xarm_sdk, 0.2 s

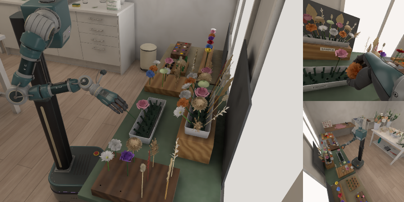R 416 -236 163, 59 6 -81, 61 -68 40, 37, tips 16 19 124, 21 71 125, 4 71 125, -12 66 122, -27 68 109. Base. Camera 546 -1186 893, 2 81 -59, 100 0 3
arm.set_servo_cartesian([415.8, -236.4, 162.7, 153.9, -25.9, 53.9])
arm.set_gripper_position(325)
arm.move_thumb(15.6, 19.4, 124.0)
arm.move_index(21.3, 71.4, 125.0)
arm.move_middle(4.2, 70.9, 125.0)
arm.move_ring(-12.4, 65.9, 121.6)
arm.move_little(-27.5, 68.5, 109.0)
base.move(0.0, 0.0, 0.0)

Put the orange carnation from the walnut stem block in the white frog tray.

arm.set_servo_cartesian([419.5, -233.2, 151.6, 152.4, -25.2, 53.6])
arm.set_gripper_position(318)
arm.move_thumb(15.8, 19.6, 124.0)
arm.move_index(21.3, 71.0, 125.0)
arm.move_little(-27.4, 68.4, 109.0)
